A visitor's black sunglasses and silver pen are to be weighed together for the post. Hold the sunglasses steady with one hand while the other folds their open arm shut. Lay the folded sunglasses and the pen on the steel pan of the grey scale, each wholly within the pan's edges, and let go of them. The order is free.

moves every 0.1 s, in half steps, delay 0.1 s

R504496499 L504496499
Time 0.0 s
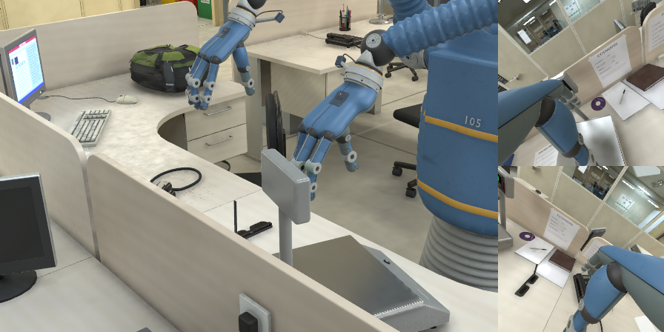C524 R479645711500600500421500438154t526483696i537667699m507668700r478668694e594526719 L538656583500600500579500562154t526517696i537333698m507332700r478331694e667552578

Ri499500500m500497500
Ri496500500m500469498r500484502
Ri493500499m501430477r500434490
Ri491500499m503414440r502406454
Rm503438433r504420417
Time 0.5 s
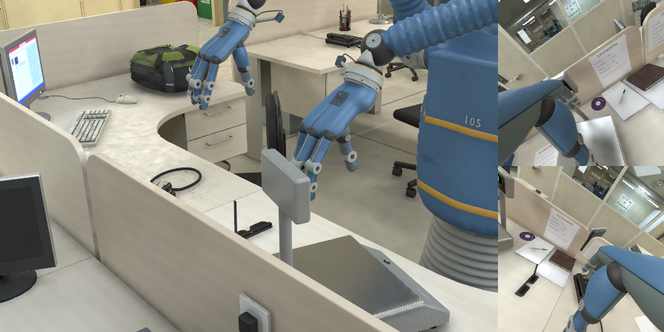C524 R479645711500600500421500438141t526483696i533666698m507632695r478643695e594526718 L538656583500600500579500562154t526517696i537333698m507332700r478331694e667552578

Rm503474452r504464426
Rm501494481r502493460
Rm500498490r500500489
Rm500500493
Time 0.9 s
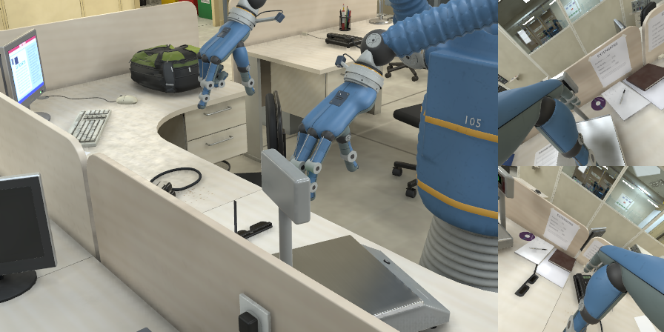C524 R479645711500600500421500438110t526482696i527667697m511570627r482565609e594526718 L538656583500600500579500562154t526517696i537333698m507332700r478331694e667552578

Rr500500499
hold
Li498500500m500513500r500504501
Li495500500m500548491r500539500
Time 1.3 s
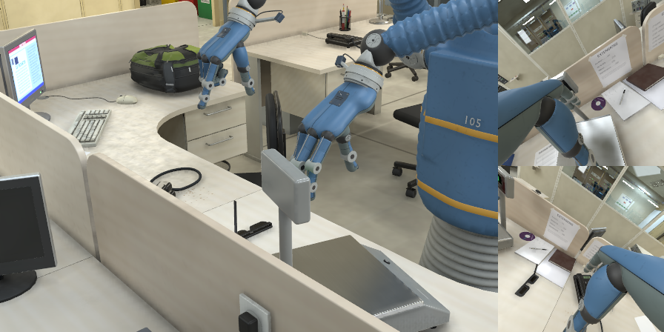C524 R479645711500600500421500438110t526482696i527667697m511570620r482564607e594526718 L538656583500600500579500562154t526517696i537333698m507332700r478331694e667552578

Li492500499m502583458r501586474
Li492500499m503578435r503592433
Li496498499m501545434r504559423
Li496495498m500512466r503519446
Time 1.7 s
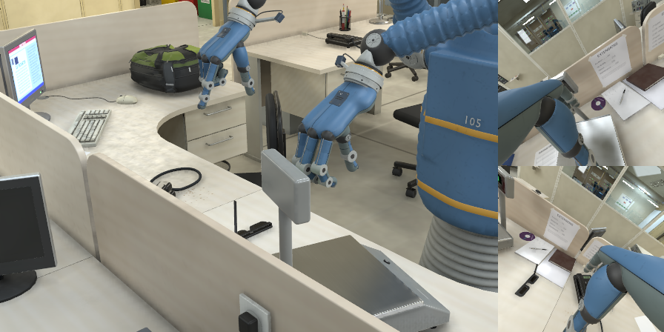C524 R479645711500600500421500438110t526482696i527667697m511570620r482564607e594526718 L538656583500600500579500562115t526517696i530338699m509415660r479417666e667552578

Lm501503485
Lm501501494r500501490
Lr500499494
hold
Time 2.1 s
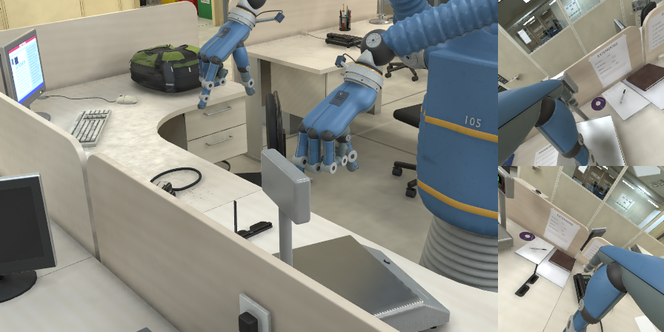C524 R479645711500600500421500438110t526482696i527667697m511570620r482564607e594526718 L538656583500600500579500562111t527518696i526333697m510429622r482436611e667552578

R503506495498500500500t500508502i500484502 L501506508502502502500t500492502i500508503
R506526485496500499500t500511502i500481502 L498520523505504503500t500488502i500511503
R507556468491500495500t500510501i500484501 L493544546509506507500t500490501i500510502
R508586450488500490500t500512500i500488500e434532506 L486566567514510510500t500488500i500513500
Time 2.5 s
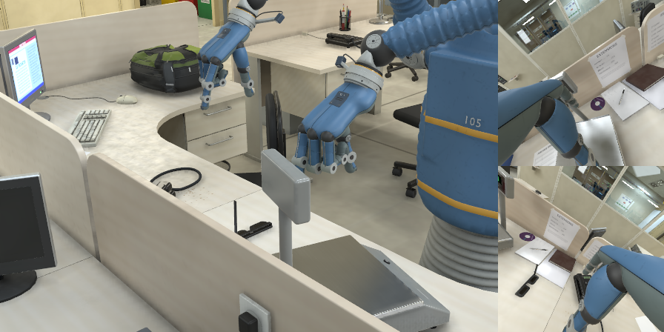C524 R479647710500600499421500438096t527489698i527652700m511570620r482564607e594526719 L537657584500600501579500561100t527510698i526340700m511430619r482435607e667552578

R510608436484500488500t500510500i500487500e418542509 L483584586516512514500t500490500i500510500
R511620431482500487500t500511500i500487500e409550510 L482592592519512515500t500489500i500510500
R513624427480500489500t500511500i500488500e404554517 L483592596521514515500t500489500i500511500
R515624429480502489500t500511500i500488500e400560520 L483592598523514515500t500489500i500510500
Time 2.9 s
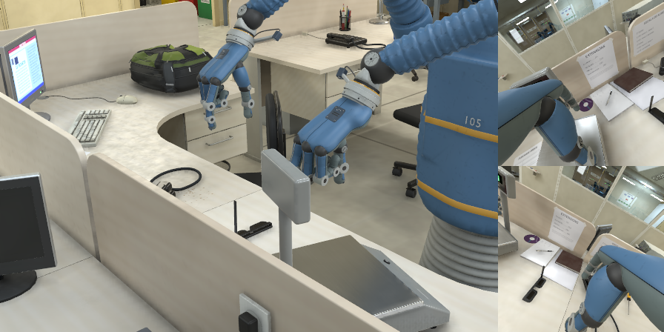C524 R480662701507599492421501438075t527503698i527636700m511570620r482564607e584531721 L534669596494599508583500556080t527497698i526354700m511430619r482435607e663556577

R515624427480502489500t500510500i500488495e398568518 L483592600523514515500t500490500i500510500
R515624427480502489500t500510500i502488488e395578517 L481594600522514513500t500495500i500504500m500500499r500500498
R513626427480500489500t500510500i503488480e395588515 L481596598522514513500t499500500i500501500m500500501r500500499
R513626427480502489500t500510499i503490484e396596510 L479594598524514512500t500499500i500502500m500500501
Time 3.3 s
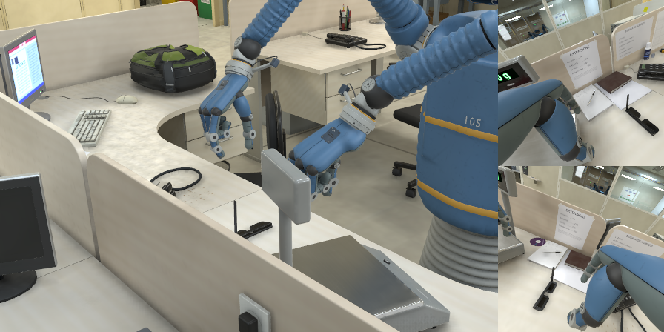C524 R482682689514597482421500438053t527516698i528619694m511570620r482564607e570540724 L530684612488597520587500550061t527485698i527366700m511430619r482435607e657564576

R515626429478502489500t500510494i501497491e398606506 L479596598524514512500t500488499i501513499m500500497r500500497
R517626428478502489500t502510488i501497498 L477594597525512514500t500498500i500502500m500500499r500500501
R518622432480502489500t502511483 L475594595524512512500t500493500i500505500m500500499r500500499
R518616436480502491500t501512483 L473594595524512512500t500505500i499493500m500500502r500500502
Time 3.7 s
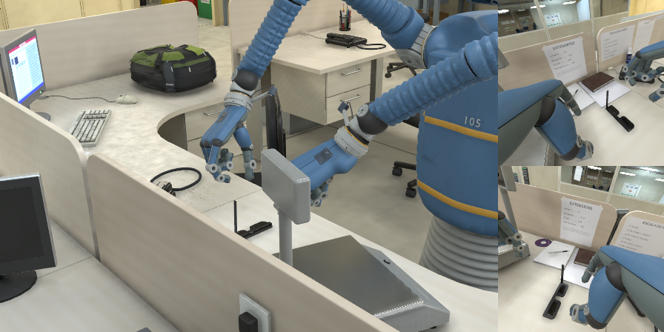C524 R484703677522594472421500438035t528529693i530611678m511570620r482564607e555554725 L526699628485593532590499543051t527478698i527374700m511430618r482435604e649578574

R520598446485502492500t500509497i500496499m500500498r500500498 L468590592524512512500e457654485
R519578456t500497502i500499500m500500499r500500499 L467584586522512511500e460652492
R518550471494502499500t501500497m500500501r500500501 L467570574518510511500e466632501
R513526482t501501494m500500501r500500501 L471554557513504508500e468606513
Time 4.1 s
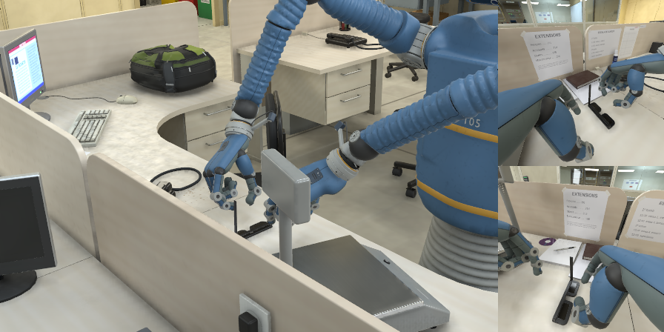C524 R487720668527590465421500438023t529540682i531607678m511570619r482564606e545568725 L521714644484588544593499536058t526483698i526368700m511430619r482435606e642599571

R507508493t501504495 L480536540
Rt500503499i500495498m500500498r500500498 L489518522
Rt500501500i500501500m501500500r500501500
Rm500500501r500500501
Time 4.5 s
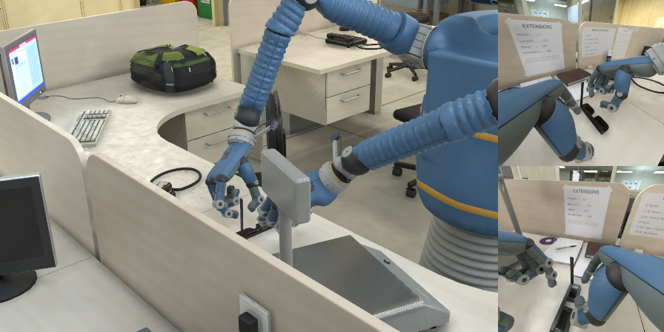C524 R488724666527589463421499439022t530541676i531607678m511570619r482564606e543571724 L517721652483585550594499534059t526483698i526367700m511430619r482435606e639611573

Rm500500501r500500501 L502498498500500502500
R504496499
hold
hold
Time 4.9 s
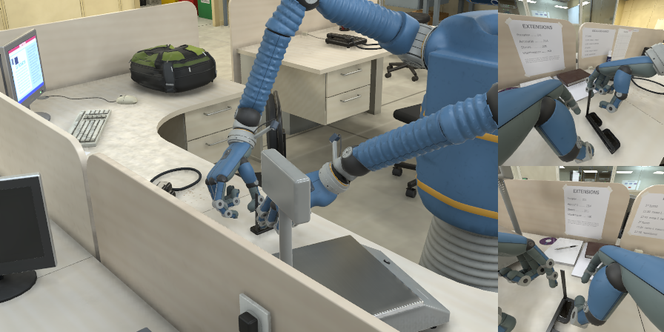C524 R488724665526589463421499439022t530541676i531609678m511570620r482565607e543571724 L516721652482585550594500534059t526483698i526367700m511430619r482435606e639612572

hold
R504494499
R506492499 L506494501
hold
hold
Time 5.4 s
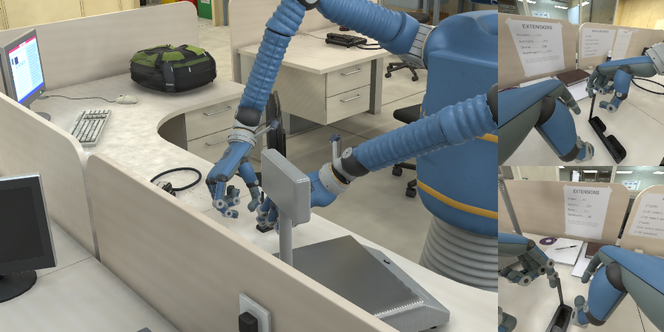C524 R488723665526589463421498439022t530541676i531609678m511570620r482565607e543571724 L516721652482585550594500534059t526483698i526367700m511430619r482435606e639613572

hold
hold
R527498514500502500500e499504496 L526500512500502500500
R553500528500504500500e502494502 L550500524500504500500
R589502549500508500500e507482507 L583502541500508500500
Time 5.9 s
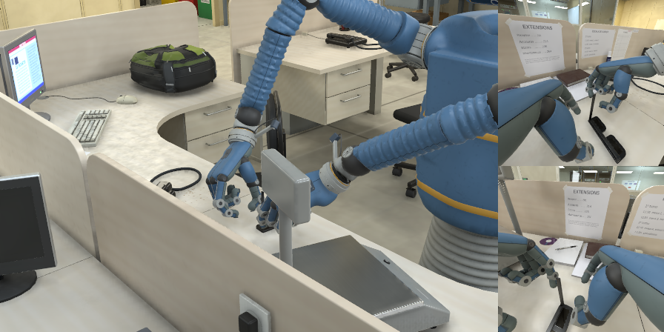C524 R489723666526589463421499439022t530541676i531609678m511570620r482565607e544571724 L517721652482585550594500534059t526483698i526367700m511430619r482435606e639612572

R607502560500510500500e508480511 L601502549500510500500
R605504560500508500500e507486505 L599506549500510500500
R589504549500506498500 L582506542502510498500
R557504529 L553506528
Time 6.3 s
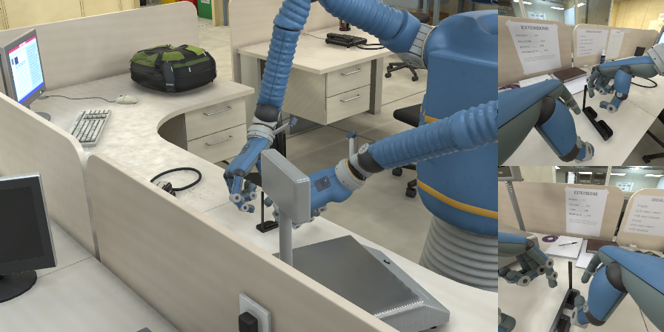C524 R503724674523589462417497444022t530541676i531609678m511570620r482565607e546565725 L530721659483585550595501531059t526483698i526367700m511430619r482435606e644616566

R531502515
R513500504
hold
hold
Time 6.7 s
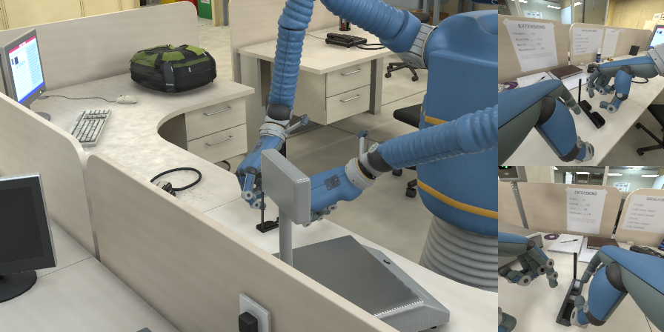C524 R510725678523589461417498445022t530541676i531609678m511570620r482565607e547565725 L536722662485585551596500528059t526483698i526367700m511430619r482435606e645617564

L504496499500500500500
hold
hold
hold
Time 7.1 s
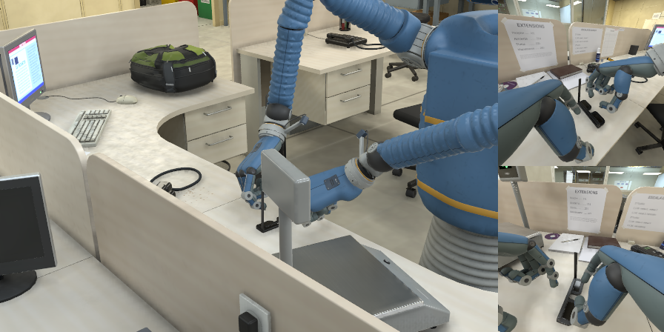C524 R510725678524589461417498444022t530541676i531609678m511570620r482565607e547565726 L537722662486585551596500528059t526483698i526367700m511430619r482435606e645616564

R504502497
R509514491
R512530484
R515546479
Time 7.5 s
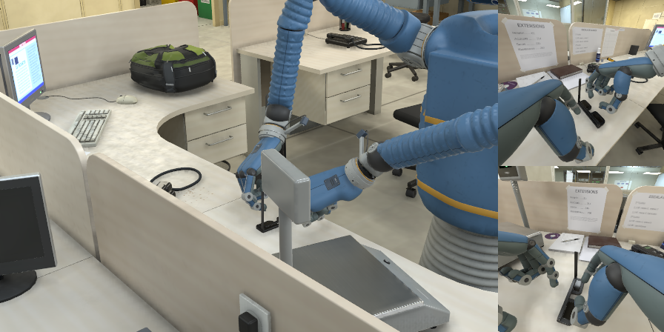C524 R510726677524589461417499444022t530541676i531609678m511570620r482565607e546565725 L537722662486585551596500528059t526483698i526367700m511430619r482435606e645616564

R513552482
R510546486
R507534491
R506520497
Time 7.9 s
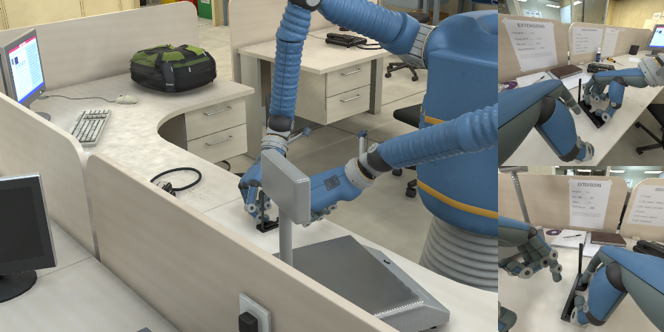C524 R512734674525589461417499444022t530542676i531609678m511570620r482565607e544572721 L536722662485585551596500528059t526483698i526367700m511430619r482435606e645616564

hold
R506508499t498500501
R504506499i499500501
L502498500
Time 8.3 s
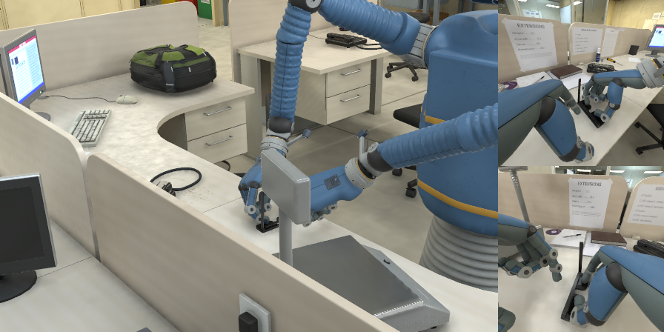C524 R512734674525589461417499444022t531542675i531608678m511570620r482565607e543574720 L537722662486585551596500528059t526483698i526367700m511430619r482435606e645616565

R506506501
R506506501t498501501
Rt497501501
Ri499500501
L502498502
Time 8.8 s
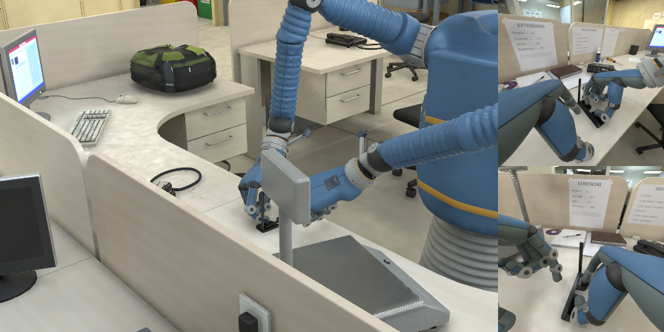C524 R512734674524589461417499444022t530542675i531608678m511570620r482565607e543573720 L537722662486585551596500528059t526483698i526367700m511430619r482435606e645616565

R504504501t497501502 L499506506
Ri499500501 L494516511
R504504501 L489526518
R504502501 L485532521
L483526523498500502500
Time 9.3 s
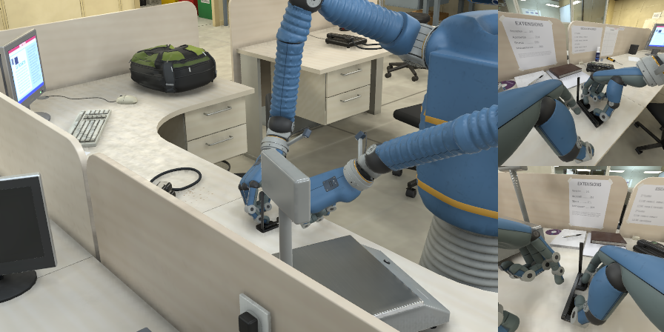C524 R512734674524589461417499445021t530542676i531608679m511570620r482565607e544573720 L536725664486585551596499527059t526483698i526367700m511430619r482435606e644618566

Rt497500501 L486520525
L487508520
L492502513
Ri500501500 L495498509
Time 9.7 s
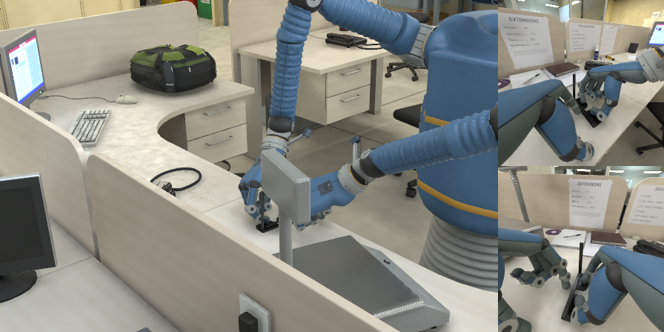C524 R512734674524589461417499445021t529542676i531608679m511570620r482565607e544573720 L533729667486585551596500527059t526483698i526367700m511430619r482435606e640622570

Rt498499500
hold
L502496502
hold
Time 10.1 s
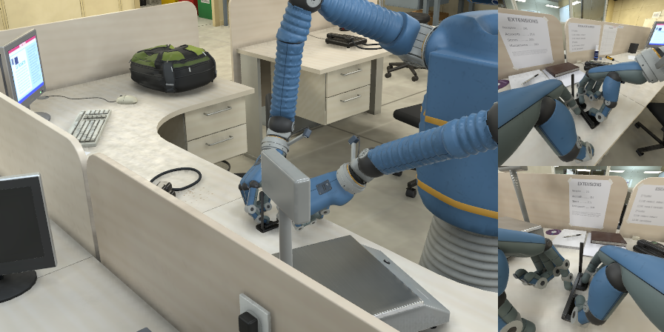C524 R512734674524589461417499444021t529542676i531608679m511570620r482565607e544573720 L532729668485585550596500528059t526483698i526368700m511430619r482435606e640622571

R504502501
L504494501i501500500
Rt498499501 L502490502502500500500e498504502
Ri499500500 L505480503i501500500
L505468507
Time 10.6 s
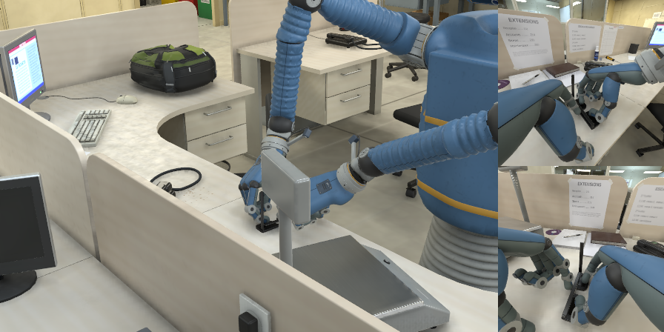C524 R512734674524589461417499445021t529542676i531608679m511570620r482565607e544573720 L532728668485585551596500528059t526483698i526368700m511430619r482435606e640622570

Rt498498501 L510456511
L517446516
L523444521
R504504501i500500499 L530446524i501499500
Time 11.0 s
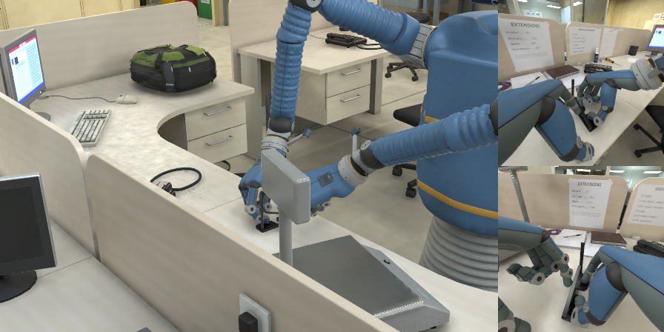C524 R512734674524589461417499444021t529542676i531608679m511570620r482565607e544573720 L533722670485585551596500529059t526483698i526368700m511430619r482435606e640619570

Rt499498501 L533452527
L535462527e502480500
L534472525e502484500
L529480520i500500501e500494500
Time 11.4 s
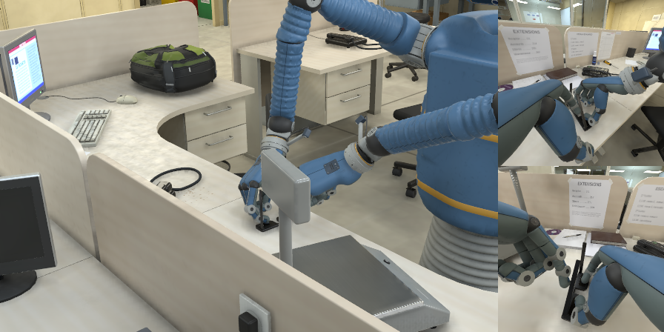C524 R512734674525589462417499444021t529542676i531608678m511570620r482565607e544573720 L538715673484585551596501529059t526483698i527367699m511430619r482435606e641613569

Ri500500501 L526486512
L520492501
L518496485
L515498467
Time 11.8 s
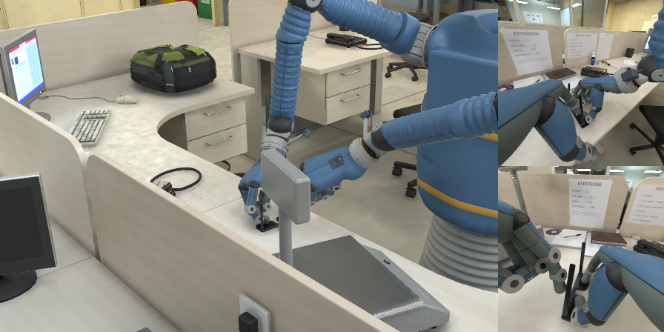C524 R512734674525589462417499444021t529542676i531608678m511570620r482565607e543573720 L541713675485585551596500528059t526483698i527367700m511430619r482435606e642613568

L496498448
Rt499498502 L467502434i500500499
L436502427e497484507
L417504426
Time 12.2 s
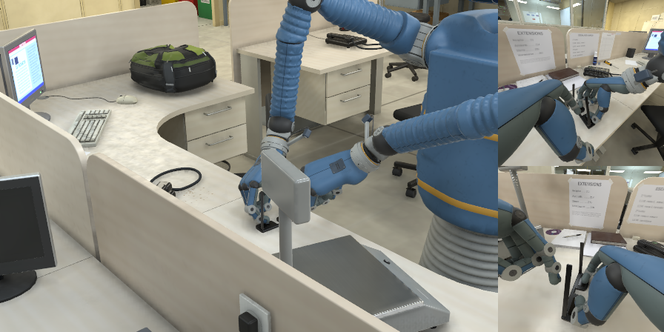C524 R512734674524589462417499444021t529542676i531608678m511570620r482565607e543573720 L540714667485585551596500528059t526483698i527367700m511430619r482435606e645611565

L408502428
L404500428
L404500442
R504502501 L405498462
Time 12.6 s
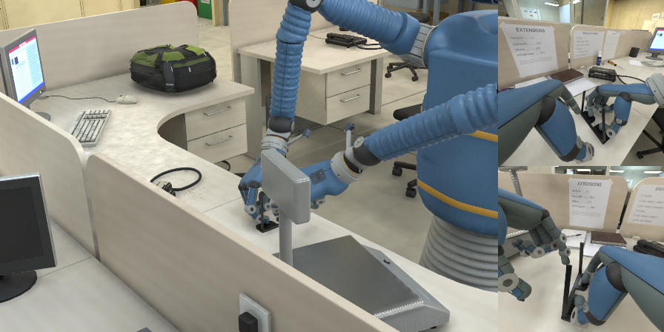C524 R512734674524589462417499444021t530542676i531608678m511570620r482565607e543573720 L525715656487584552596498526059t526483698i527367699m511430620r482435606e642606569

L418498493e447488577
L436494520e454506566
R506502501 L460494531e465516548
L482494525e478518528
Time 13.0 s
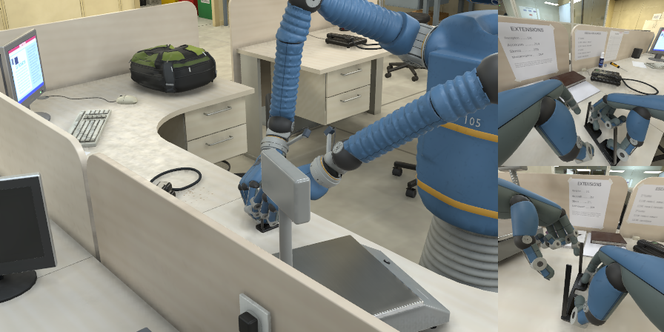C524 R512734674524589462417499444022t530542676i531608679m511570620r482565607e544573720 L512715655487584553596498526059t526483698i527367699m511430620r482435606e635601581

Rt498498501 Le490516512
hold
hold
hold
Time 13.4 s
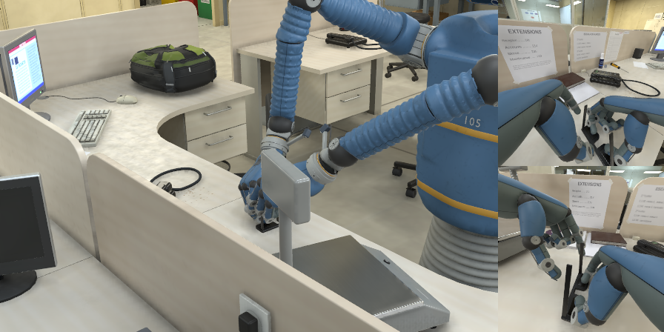C524 R512734674524589462417499444021t529542676i531608679m511570620r482565607e544573720 L510715657486585551596500528059t526483698i527367699m511430619r482435606e633602583

hold
R504504501
L504500501
L505500503
hold
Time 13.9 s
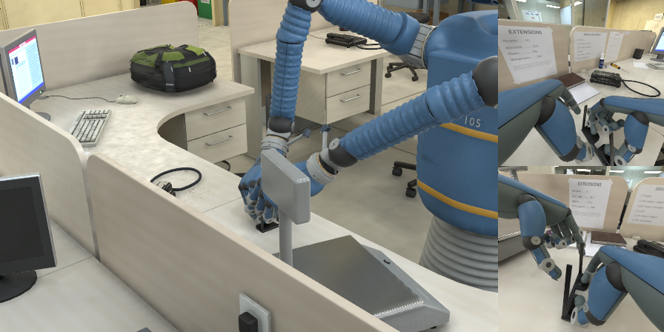C524 R512734674524589461417499444021t529542676i531608679m511570620r482565607e544573720 L510715657485585551596500528059t526483698i527367699m511430619r482435606e633603583

hold
hold
hold
L520492511
Ri500500499 L534488523
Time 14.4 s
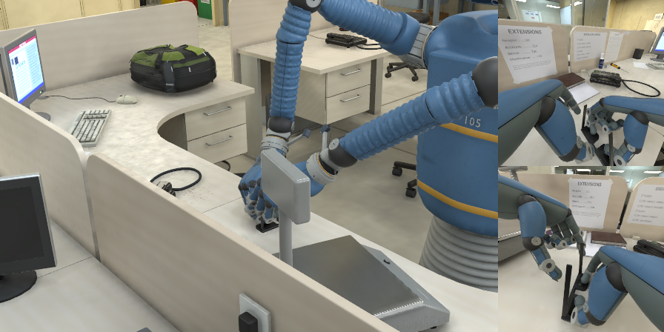C524 R512734674525589461417499444021t529542676i531608679m511570620r482565607e544573720 L510715657485585551596500528059t526483698i527367699m511430619r482435606e633603583

L550488535
L557492540
Ri500500501 L561502541
L561512541
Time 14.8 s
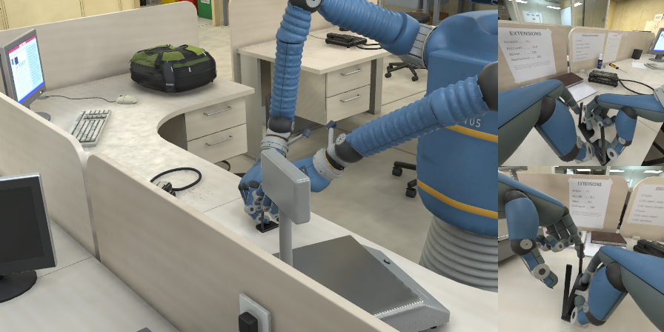C524 R512734674525589462417499444021t529542676i531608678m511570620r482565607e544573720 L516714661485585551596501528059t526483698i527367699m511430619r482435606e636605578

L561524539
L554532536
L550542533e500556490
L543548528
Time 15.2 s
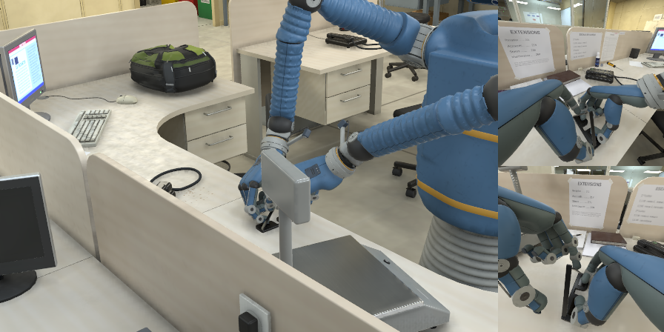C524 R512734674525589461417499444022t529542676i531608679m511570620r482565607e544573720 L524716667484585550596501529059t527483698i527367699m511430619r482435606e638610574

L534546521
L525540514
L518530509
L511522506
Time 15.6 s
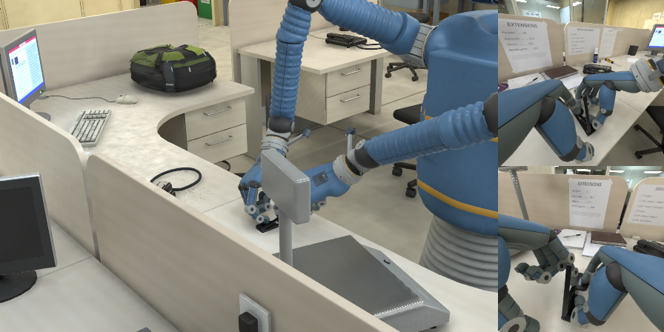C524 R512734674524589461417499444022t529542676i531608679m511570620r482565607e543573720 L530724671485585551596500528059t527483698i527367699m511430620r482435606e638619573

L509514503
Ri499501500 L506508499
L513498492
Rt499499502 L523486482
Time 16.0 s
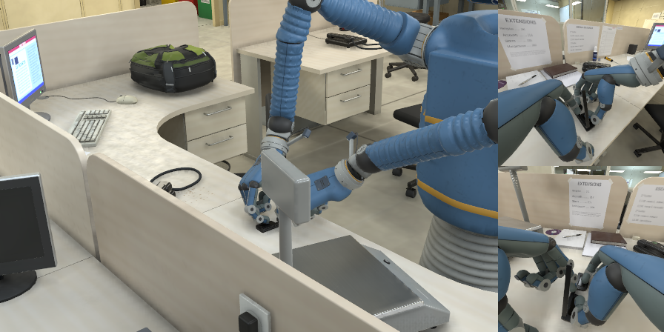C524 R512734674524589461417499444022t529542676i531608679m511570620r482565607e544573720 L531727672485585551596500528059t527483698i527367699m511430619r482435606e638622572

L545466477
L568448479
Ri500500499 L583440499e536460462
R504502501 L589440524e526466474
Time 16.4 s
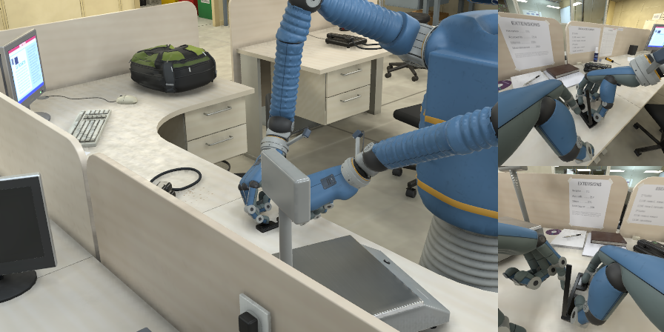C524 R512734674525589462417499444021t530542676i531609678m511570620r482565607e544573720 L536724669484585551596501528059t526483698i527367699m511430620r482435606e642619568

L575448553e504472499
Ri500500501 L555452568e486474516
Rt499498501i500500501 L521466572
R504504501t498497501 L494480562
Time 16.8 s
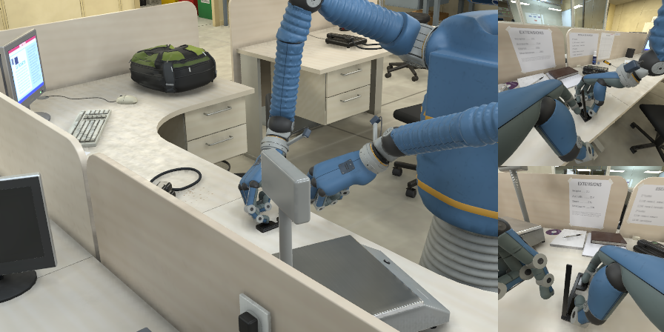C524 R512734674525589462417499444021t530542676i531609678m511570620r482565607e544573720 L548715674483584551596501529059t527483698i527367699m511430620r482435606e645616564

L471490533
L458494503
L452498475
L448504464e495500507
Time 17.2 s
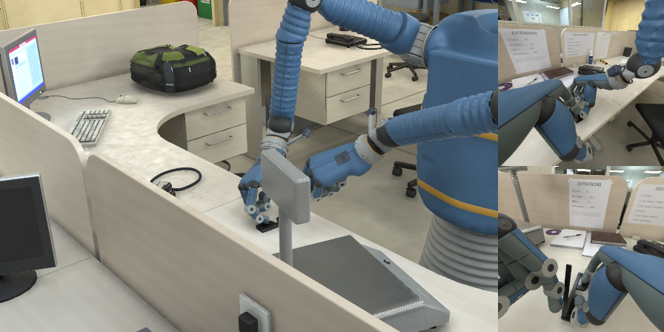C524 R512734674525589461417499444022t530542676i531609678m511570620r482565607e543573720 L545713681485585551596500528059t527483698i527367699m511430620r482435606e640613570

R506502501 L447518462e493514507
Rt498498501 L447528462e491526507
L454538467
L459544470
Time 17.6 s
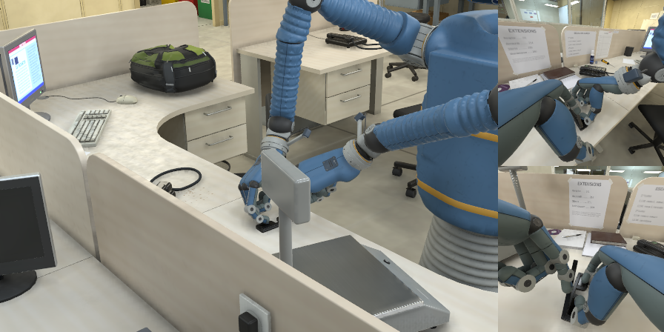C524 R512734674524589462417499444022t530542676i531609678m511570620r482565607e543573720 L537716676487585551596499527059t527483698i527367699m511430620r482435606e640612571

L472544476
R504504501 L481538483
L490530489
L495522495
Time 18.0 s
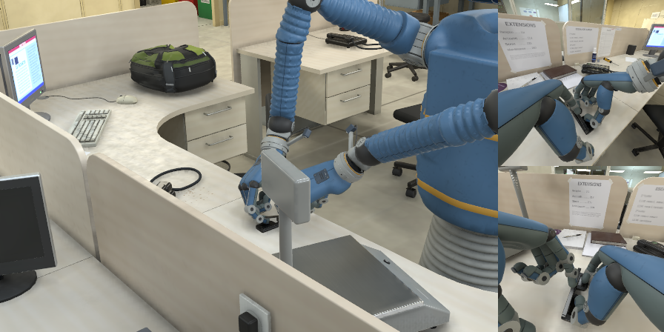C524 R512734674524589462417499444022t529542676i531609678m511570620r482565607e543573720 L531723672487585552596499527059t527483698i527367699m511430620r482435606e638617573

R504502501 L497516496
L500510498
L503498495
R504504501 L507484491
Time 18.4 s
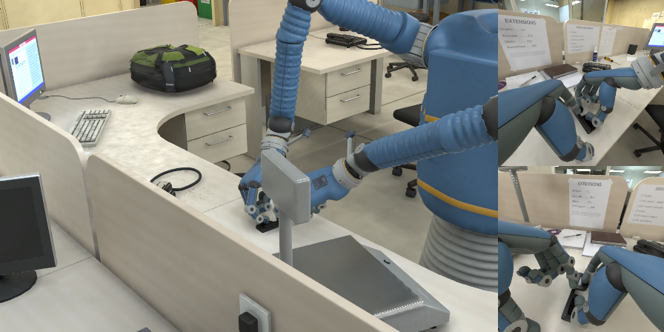C524 R512734674525589462417499444022t529542676i531608678m511570620r482565607e543573720 L529726671486585551596500527059t527483698i527367699m511430620r482435606e638620573

L515470479
L520460473e517468481
R506502501 L518466475e516472483
L514480486e507486493
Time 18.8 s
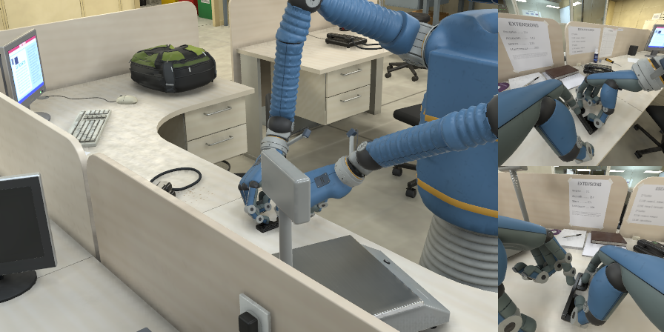C524 R512734674525589461417499444022t529542676i531608678m511570620r482565607e543573720 L531723668485585551596500528059t527483698i527367699m511430620r482435606e640618570

hold
hold
R504504501
hold
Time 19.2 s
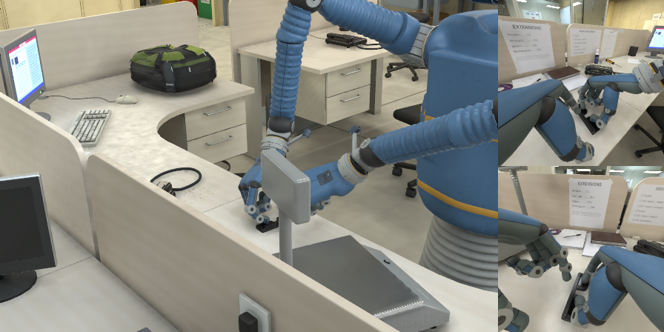C524 R512734674525589462417499444022t529542676i531608678m511570620r482565607e543573720 L532721667485585551596500528059t527483698i527367699m511430620r482435606e641616569

hold
hold
Rt499499501 L502496498
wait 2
R504502501
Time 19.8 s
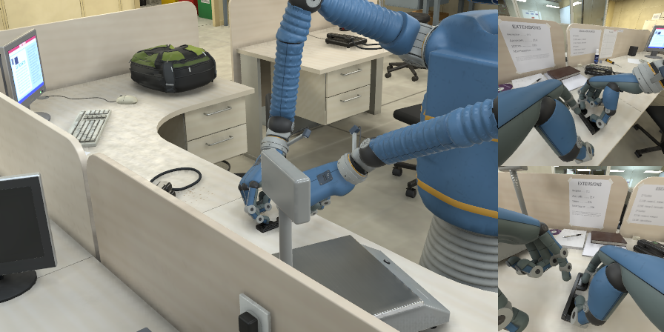C524 R512734674525589462417499444022t529542676i531608678m511570620r482565607e543573720 L532720667485585551596500528059t527483698i527367699m511430620r482435606e641616569

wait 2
R496482499500500502500t500505501i501495500 L498482500498502500500t500491500i500509500
R481464495503498504500t500505500 L495468505496508499500t500488495i500512494
R449444484505490507500t500505500i500495500 L489464510489518498500t501488493i501512492
R415436475508484511500t500503499i500496500 L486472512483530497500t502490487i503512481
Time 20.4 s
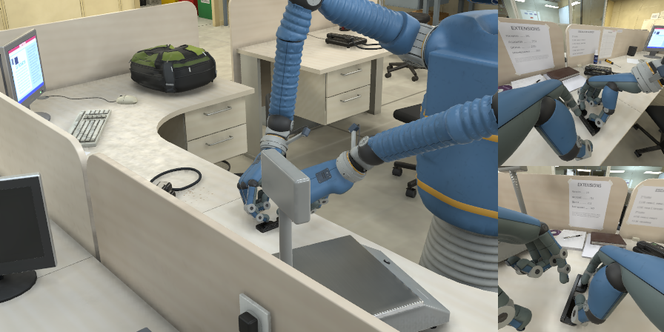C524 R510732673524589462417499444015t529546676i532604678m511570620r482565607e544572720 L531718667487585551597500526044t527473695i527378696m511430620r482435606e641613569

R387440465508478515500t500502500 L482484515477538496500i502504491
R374452461511478517500t500502500 L478490516475542498500t500499496i501503491e441358663
R380462456509480517500t500498500 L476492514476540500500t500498495i501502495e442362695
R393470452509482517500t500504498i501493498m500500497r500500497 L477492510478534501500t501496493i500501500e449384713
